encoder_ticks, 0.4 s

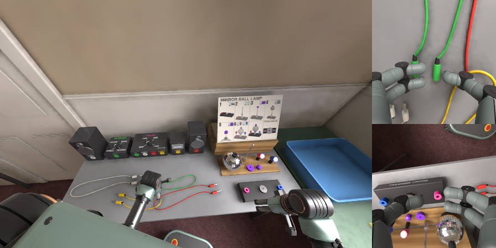R joints -15 24 132 25 -103 -88, 354 -282 176, 17 4 -98, -25 97 0, 26, tips 0 -22 130, 12 21 130, -12 21 130. L joints -21 -2 109 -8 -79 29, 342 252 23, 18 10 -98, -85 -48 -20, 22, tips 0 20 129, 12 -19 130, -12 -19 130. Torso joints 810. Base. Camera 130 21 815, 69 19 -70, 26 -96 0
1877,2318,3545,2328,875,1049,26,0,-22,130,12,21,130,-12,21,130,1814,2021,3292,1956,1155,2382,22,0,20,129,12,-19,130,-12,-19,130,810,0,0,2048

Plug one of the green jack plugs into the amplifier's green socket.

1877,2317,3545,2327,875,1048,26,0,-22,129,12,22,130,-12,22,130,1817,2027,3249,1964,1201,2384,18,0,15,129,12,-15,130,-12,-15,130,810,0,0,2048
